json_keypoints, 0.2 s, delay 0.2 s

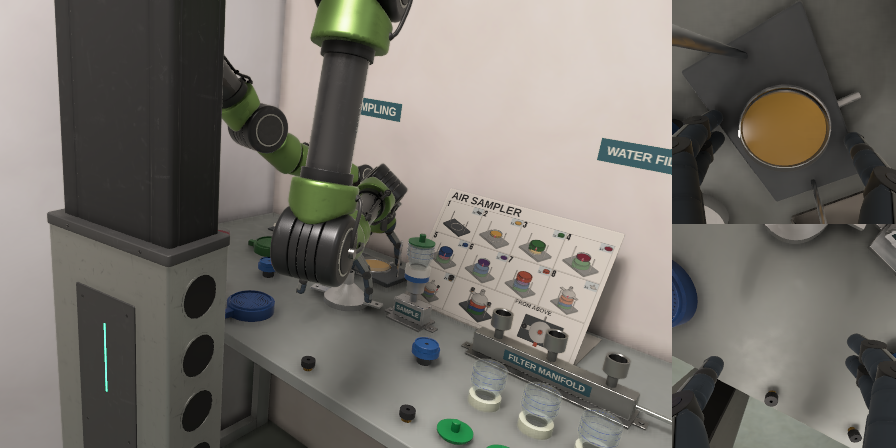R 287 -114 104, 0 0 -100, 49 -87 0, 122, tips 0 -70 145, 12 69 147, -12 69 147. L 667 -23 33, 0 0 -100, 71 -71 0, 120, tips 0 69 146, 12 -67 147, -12 -67 147. Base. Camera -649 -621 582, 83 46 -30, 51 -86 9
{"right": {"points": [287.6, -114.5, 224.4, 252.8, -52.3, 104.6, 322.1, -175.7, 104.1], "thumb": [0.0, -69.7, 145.4], "index": [11.5, 69.0, 146.7], "middle": [-11.5, 69.0, 146.7]}, "left": {"points": [666.6, -22.7, 153.5, 716.3, -72.0, 33.6, 617.6, 26.7, 33.4], "thumb": [0.0, 69.5, 145.6], "index": [11.5, -67.3, 147.2], "middle": [-11.5, -67.1, 147.2]}, "base": [0.0, 0.0, 0.000]}

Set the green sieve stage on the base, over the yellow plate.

{"right": {"points": [287.4, -114.4, 224.3, 252.7, -52.5, 104.5, 321.9, -175.6, 104.1], "thumb": [0.0, -69.8, 145.3], "index": [11.5, 69.0, 146.6], "middle": [-11.5, 69.0, 146.6]}, "left": {"points": [667.0, -22.9, 168.4, 717.5, -73.1, 48.5, 617.1, 27.3, 48.2], "thumb": [0.0, 70.4, 145.6], "index": [11.5, -68.6, 147.2], "middle": [-11.5, -68.5, 147.3]}, "base": [-0.1, 0.1, 0.000]}
